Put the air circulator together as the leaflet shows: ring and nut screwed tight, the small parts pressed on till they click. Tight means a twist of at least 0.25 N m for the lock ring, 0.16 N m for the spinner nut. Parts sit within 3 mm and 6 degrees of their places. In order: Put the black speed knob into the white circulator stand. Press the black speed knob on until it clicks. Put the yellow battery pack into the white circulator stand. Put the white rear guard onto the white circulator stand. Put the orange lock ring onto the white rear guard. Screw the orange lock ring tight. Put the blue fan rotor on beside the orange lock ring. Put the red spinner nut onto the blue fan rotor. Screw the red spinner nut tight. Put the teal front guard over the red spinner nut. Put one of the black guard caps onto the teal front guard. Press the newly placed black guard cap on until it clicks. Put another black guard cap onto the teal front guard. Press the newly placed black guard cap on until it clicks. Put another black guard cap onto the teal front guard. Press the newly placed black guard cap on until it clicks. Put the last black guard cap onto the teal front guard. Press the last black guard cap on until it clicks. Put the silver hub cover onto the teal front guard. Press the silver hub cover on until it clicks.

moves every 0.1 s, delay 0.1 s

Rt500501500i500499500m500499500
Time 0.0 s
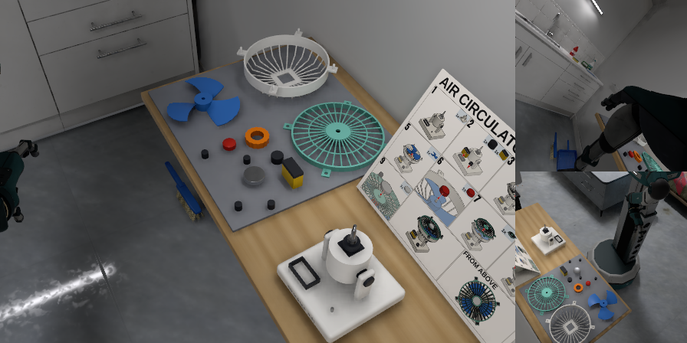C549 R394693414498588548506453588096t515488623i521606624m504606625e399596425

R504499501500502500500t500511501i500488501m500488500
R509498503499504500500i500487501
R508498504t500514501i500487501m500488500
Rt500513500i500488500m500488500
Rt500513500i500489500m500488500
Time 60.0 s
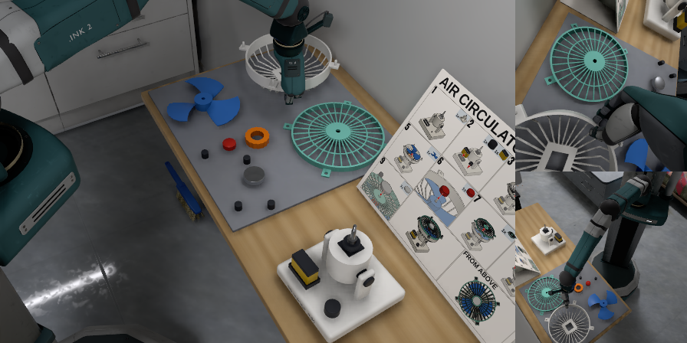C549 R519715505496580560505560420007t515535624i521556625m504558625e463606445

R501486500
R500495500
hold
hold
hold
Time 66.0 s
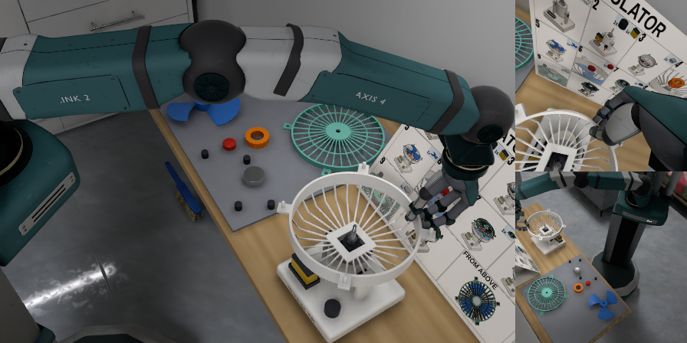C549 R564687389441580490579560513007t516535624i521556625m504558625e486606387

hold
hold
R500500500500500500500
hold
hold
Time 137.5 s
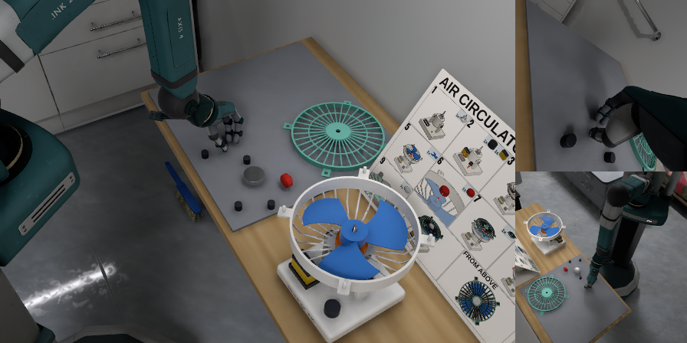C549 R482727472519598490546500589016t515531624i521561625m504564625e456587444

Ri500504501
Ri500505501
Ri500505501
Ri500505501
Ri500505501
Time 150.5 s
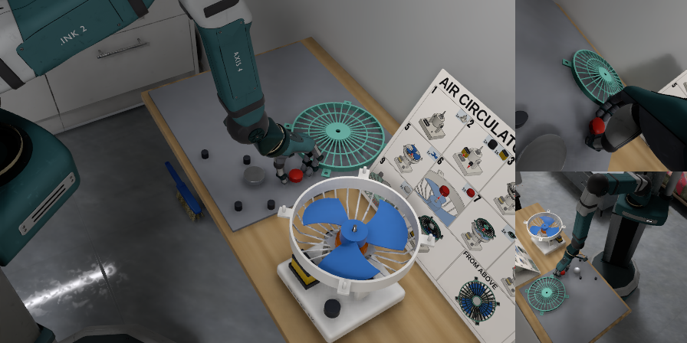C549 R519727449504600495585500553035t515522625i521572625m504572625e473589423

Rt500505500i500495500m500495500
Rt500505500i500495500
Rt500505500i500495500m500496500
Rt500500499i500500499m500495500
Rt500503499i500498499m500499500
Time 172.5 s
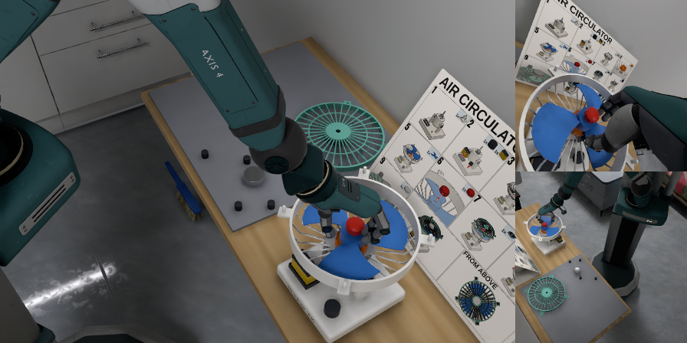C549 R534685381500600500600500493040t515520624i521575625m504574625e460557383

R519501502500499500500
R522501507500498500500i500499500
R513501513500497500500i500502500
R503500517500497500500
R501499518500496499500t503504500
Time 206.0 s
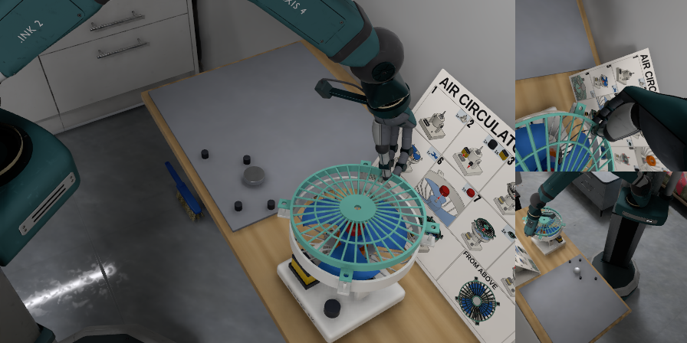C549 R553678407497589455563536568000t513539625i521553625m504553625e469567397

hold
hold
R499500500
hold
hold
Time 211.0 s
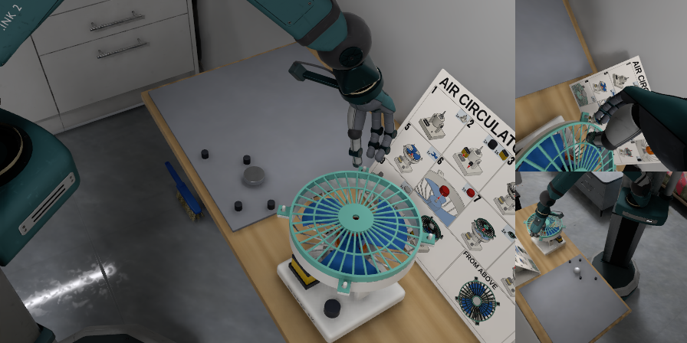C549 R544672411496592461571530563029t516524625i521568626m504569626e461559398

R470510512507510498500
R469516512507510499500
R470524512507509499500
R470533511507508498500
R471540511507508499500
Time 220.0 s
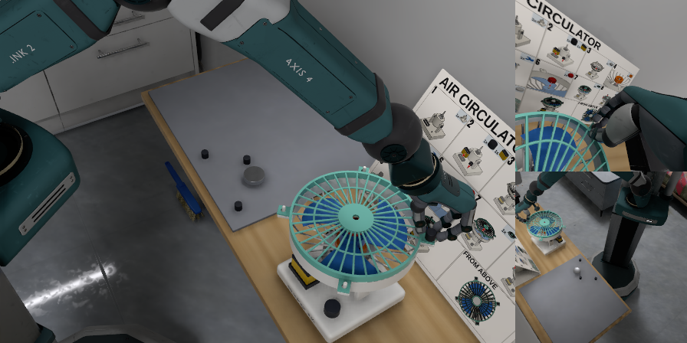C549 R566680379493600501599507493013t515532624i521559625m504562626e472571382

hold
Rt501500500i500501500m501500500
Rm500499500
hold
hold
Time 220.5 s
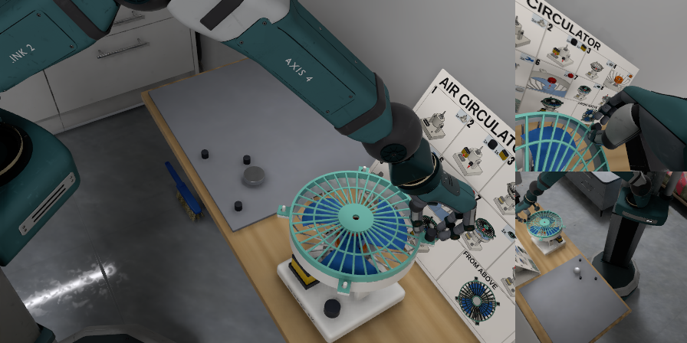C549 R566680379493600501599507493021t515528624i521565625m504565625e472570382

hold
hold
hold
hold
R500499500
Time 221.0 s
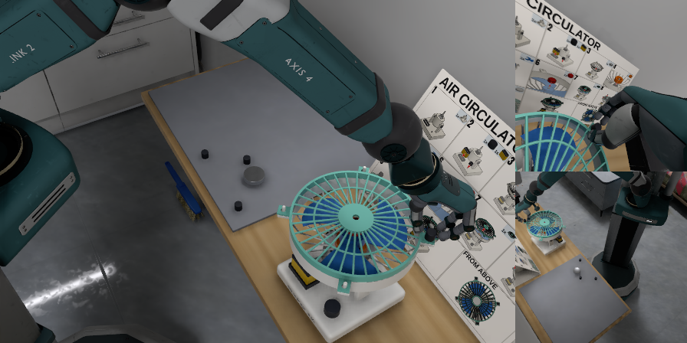C549 R566680379493600501599507493021t515528624i521565625m504565625e472570382

R500493500
R501488500500500499500
R507490496500500497500
R514496493499501494500
R513503494500501495500
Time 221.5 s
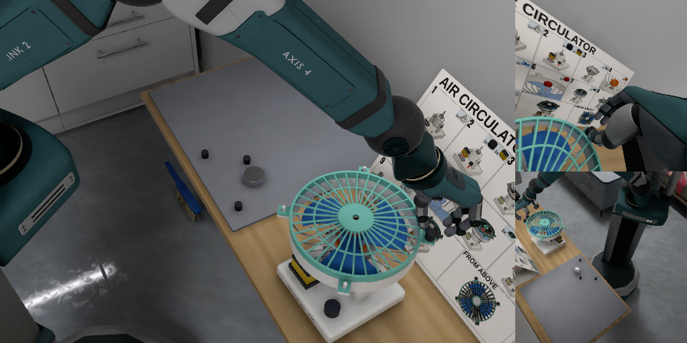C549 R568676378496600500600504492021t515528624i521565625m504565625e471569382

R507507497500500497500
R502505499
hold
hold
R500505500t500501500
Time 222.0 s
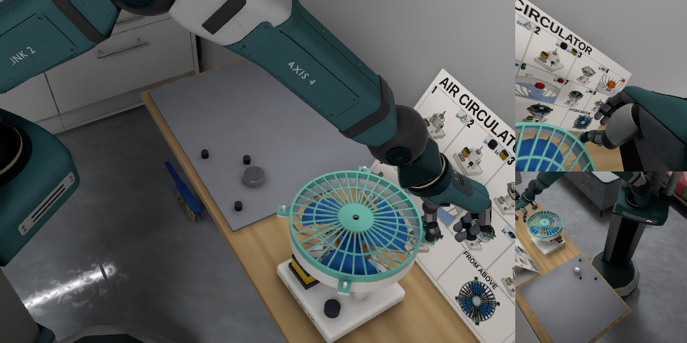C549 R571678377500600500600500492021t515528624i521565625m504565625e472571381

R500508500
R500508500t499501500
R501507500
R501507499500500500500
hold
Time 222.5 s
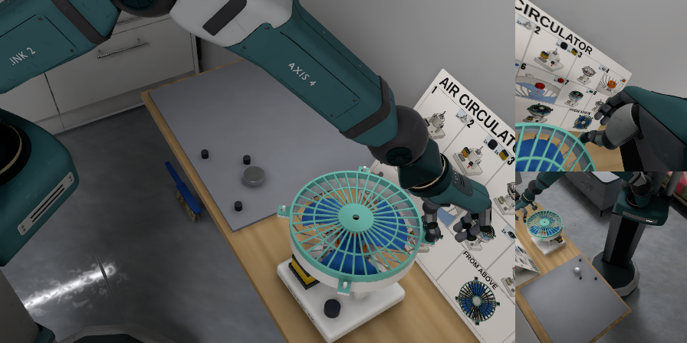C549 R571678377500600500600500492022t515528624i521565625m504565625e473572381

R499507498
R498507499t500502500
R499507500
R500507501
hold
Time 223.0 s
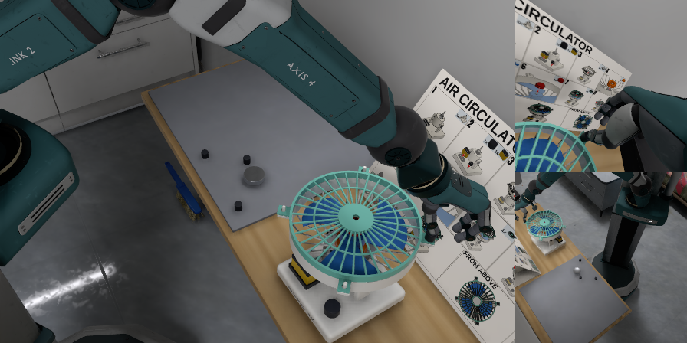C549 R571678377500600500600500492021t515529624i521565625m504565625e472572381

R501507499t500501501
hold
hold
hold
hold
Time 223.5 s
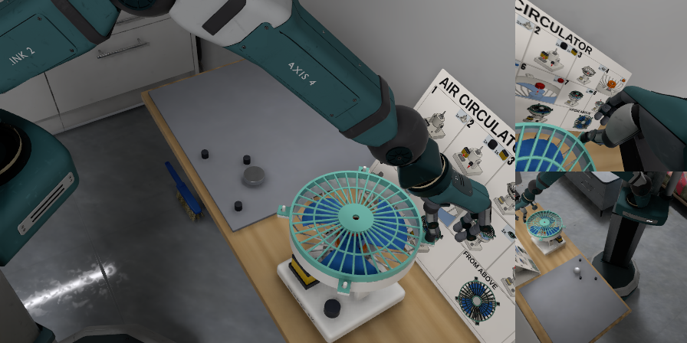C549 R571678377500600500600500492021t515529625i521565625m504565625e473572381

R500509499
R500510500
Rt500501499
R500510501
R502510500
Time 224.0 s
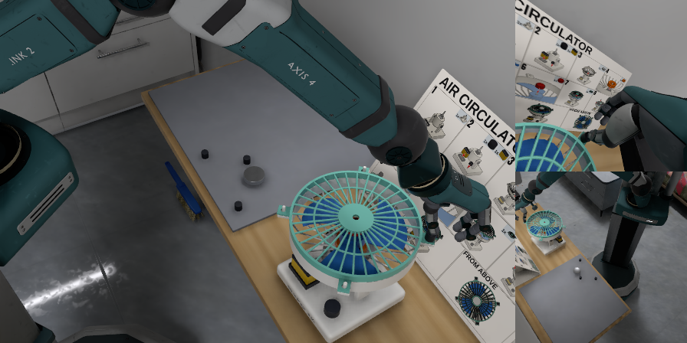C549 R571678377500600500600500492021t515529625i521565625m504565625e473572381

R502509498t501501500
R501509497
R499509497t501503500
R498509499
R498509500
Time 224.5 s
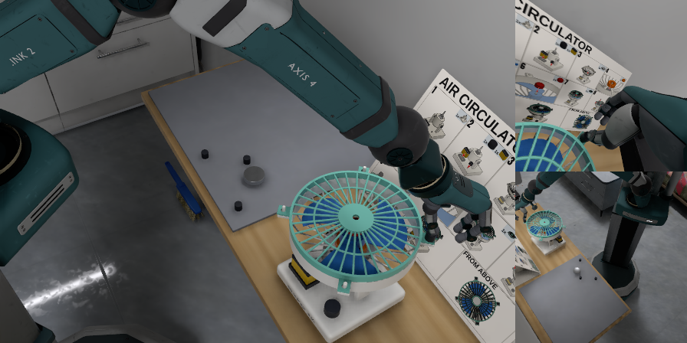C549 R571678377500600500600500492021t516528624i521565625m504565625e473572381

hold
R501509500
hold
hold
hold
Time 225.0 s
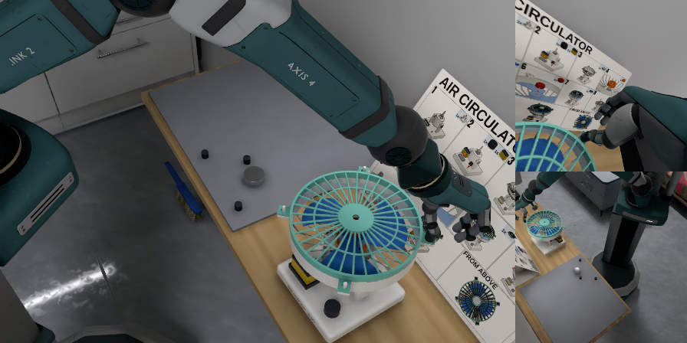C549 R571678377500600500600500492020t515529624i521565625m504565625e473572381

R500498500t500497500i500504500m500504500
R498489501t500496500
R485484509500499499500i500503500
R467485518500497499500
R457492525500496500500
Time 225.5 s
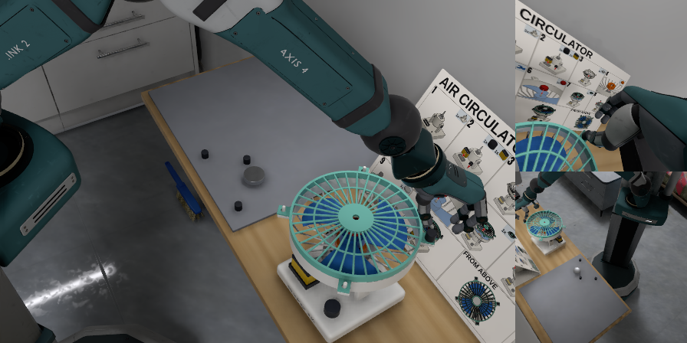C549 R566674380500600500600500493028t515526624i521568625m504568625e470568382

R454498527500495501500
R453500528500495501500
R452500529500494500500
R451500529500494500500
R452501530500494501500
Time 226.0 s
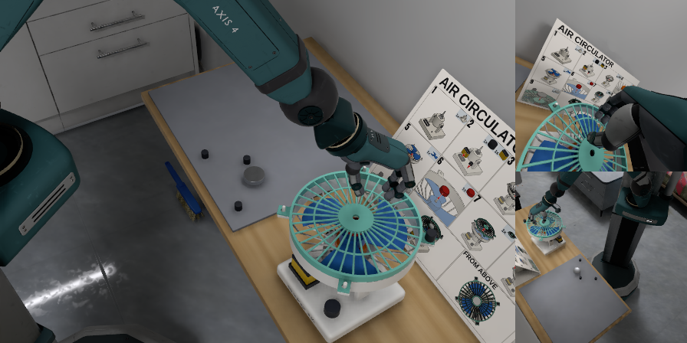C549 R542672394501600500600499503028t515525624i521568625m504569625e456554387

R452501530500493501500
R452503530500493501500
R453509529500492501500
R455517528500492501500
R461528525500493501500
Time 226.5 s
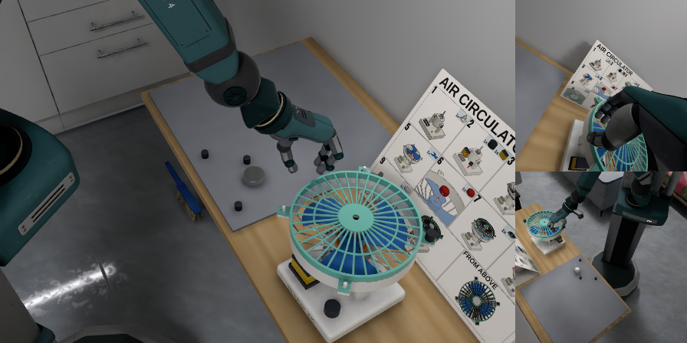C549 R516675408501600500599499516028t515525624i521568625m504569625e445546393

R467538522501494501500
R471544520500494501500
R472546519500494500500
R472546518500494500500
R472545517500493500500
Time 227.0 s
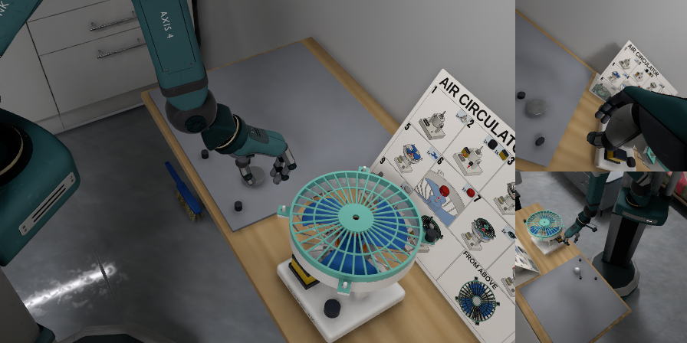C549 R501693418500600500596500527028t515525624i521568625m504569625e456555401

R473545517500493500500
R474543517501494500500
R479534514501495500500
R485523509500496500500
R492512505
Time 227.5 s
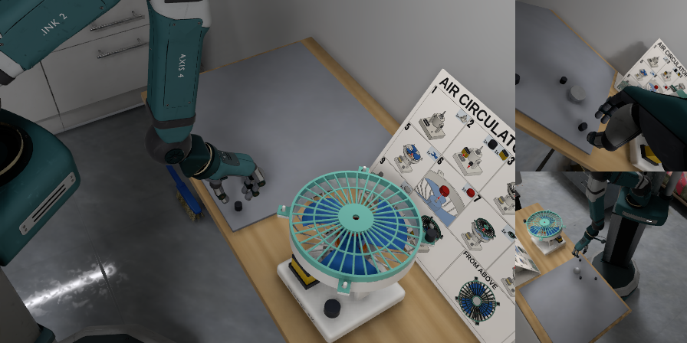C549 R487717426500600500592500538028t515525624i521568625m504569625e470575414

hold
hold
hold
hold
hold
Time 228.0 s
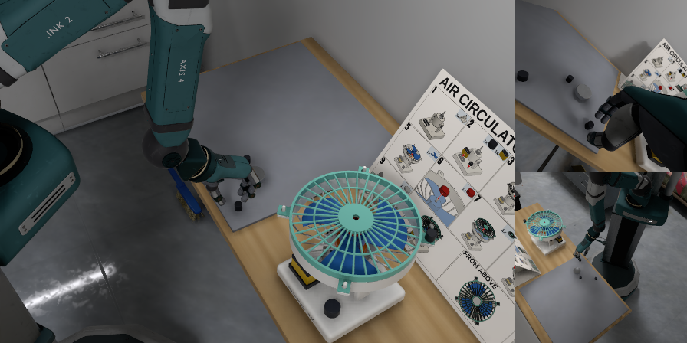C549 R486719427500600500592500539028t515525624i521568625m504569625e471579416

hold
hold
R504504503500499500500
R507509506
R506513506
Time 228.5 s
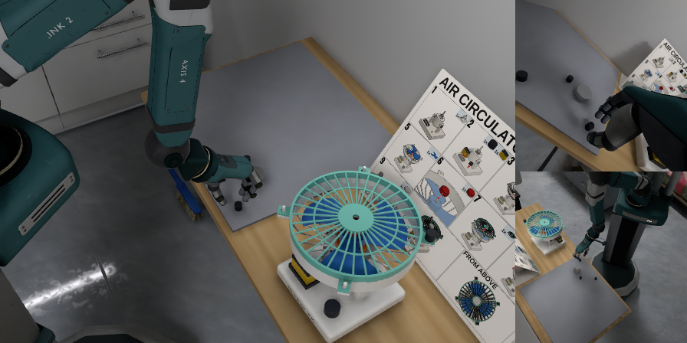C549 R487720428500600500592500540028t515525624i521568625m504569625e471579417

R504513503500499500500
R501512501
R500510500
R500506500500500500500
hold
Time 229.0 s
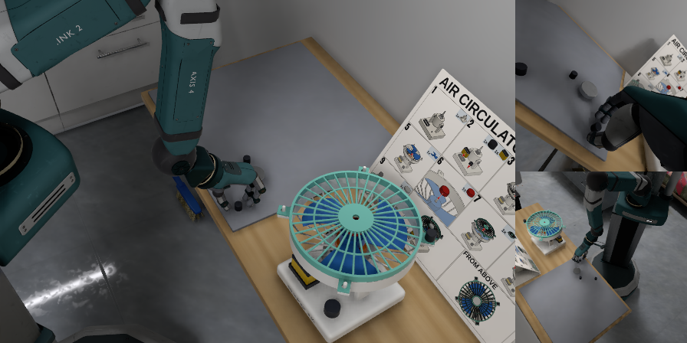C549 R488726429500600500591500541028t515525624i521568625m504569625e474586419

hold
hold
Rt500505500i500495500m500495500
hold
Rm500495500
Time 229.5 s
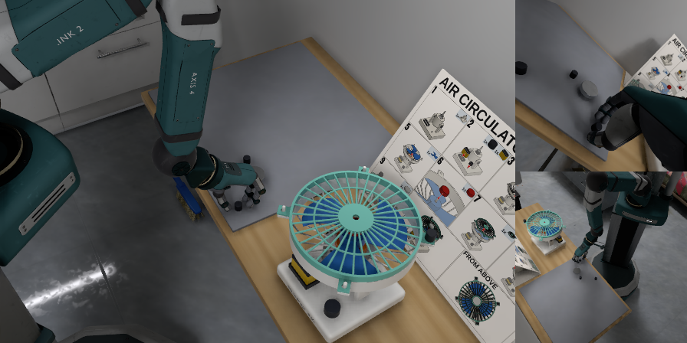C549 R488726429500600500591500541024t515527624i521566625m504567625e474586419

Rt500504500i500495500m500495500
Rt500503500i500495500m500495500
Rt500503500i500495500m500495500
Rt500504500i500495500m500495500
Rt500504500i500495500m500495500
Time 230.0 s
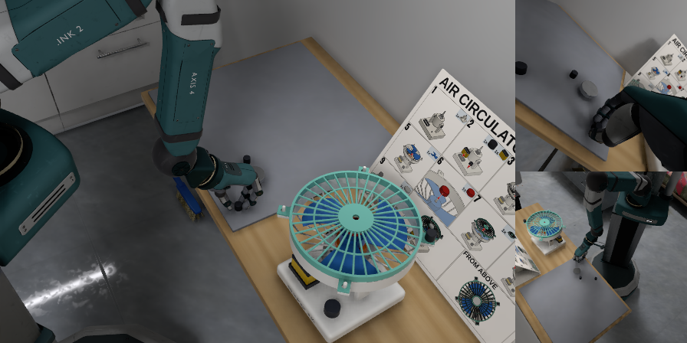C549 R488726429500600500591500541012t515532624i521559625m504559625e474586419

Rt500499500i500495500m501500500
Rt500503499i500498499m500499499
Rt500507497i500497498m500498498
Rt501509497
Rt500507498
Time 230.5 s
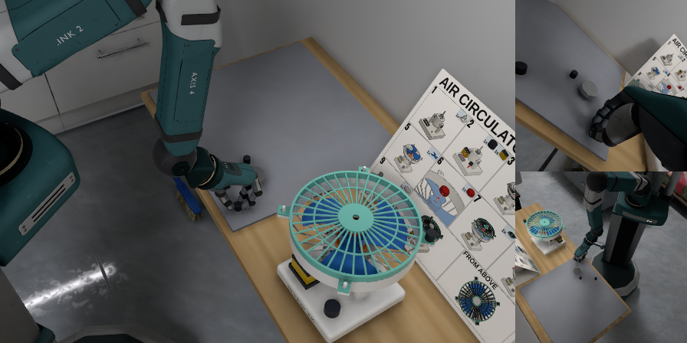C549 R488726429500600500591500541008t515534624i521556625m504558625e474586419

R500495500i499497499m501496499
R500486500
R503475495500502500500
R508464487500504500500
R512457480500507500500
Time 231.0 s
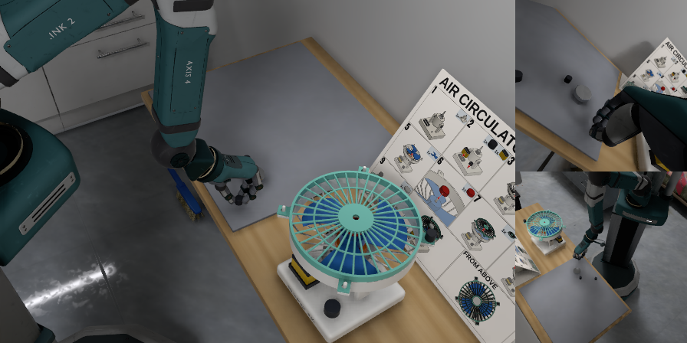C549 R489719428500600500592500539007t516534624i521556625m504558626e472580417

R515456475500508501500
R516457473500509501500t500508498i500496499m500496498
R517456471500509500500
R517456471500509500500t500509498
R518457471499509500500i499495498m500495498
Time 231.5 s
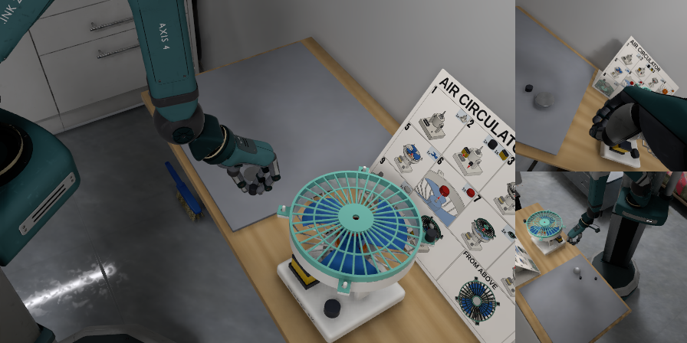C549 R497695414500600500597500524007t516535624i521555625m504558625e458557402

R518457470499509500500
R518458468499509500500
R520465465499510500500
R524475459500511500500
R527485455499512500500
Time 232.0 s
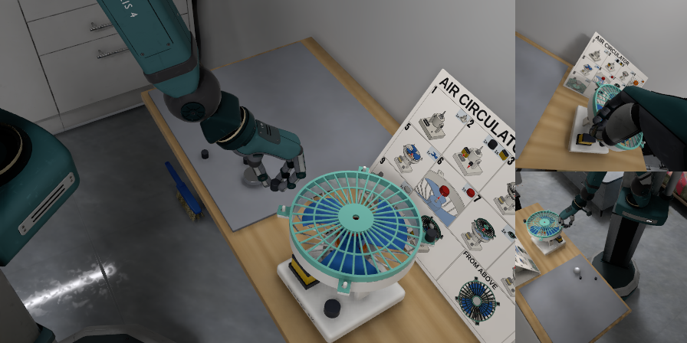C549 R507674398500600500600500507006t516535624i521555625m504558625e440543390

R528492452499512500500
R528497450499511500500
R528501450499511500500
R528506451500510500500
R527510452500510500500
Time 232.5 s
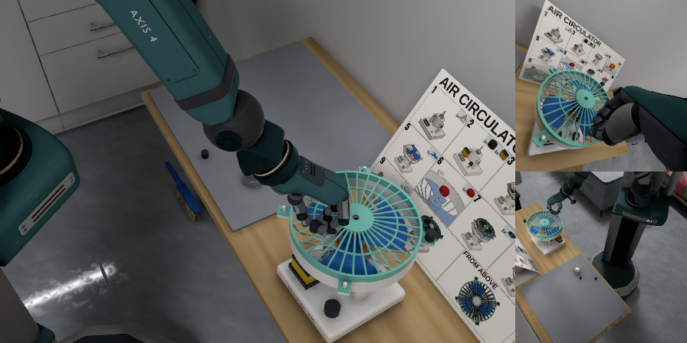C549 R522671374499600500599501486006t516535624i521555625m504558625e443545382

R522512458499508499500
R516511469499505499500
R509507481499503500500
R504503491t499508498i500497499
Rt499506498i500498499m501496498
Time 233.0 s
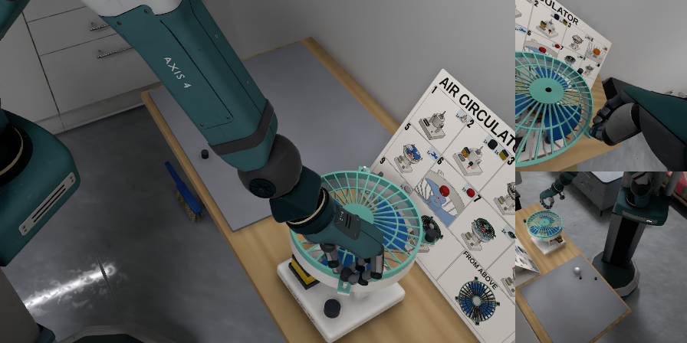C549 R531676358499600500597501476006t516535624i521555625m504558625e452552374

hold
hold
hold
hold
hold
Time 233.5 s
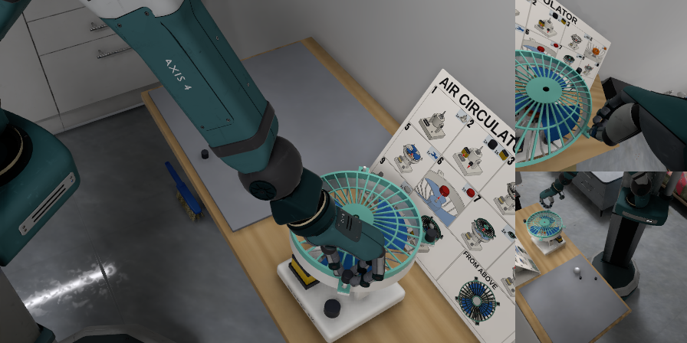C549 R531676358499600500597501476007t515534624i521555625m504558625e452552374

hold
hold
R500500501
hold
hold
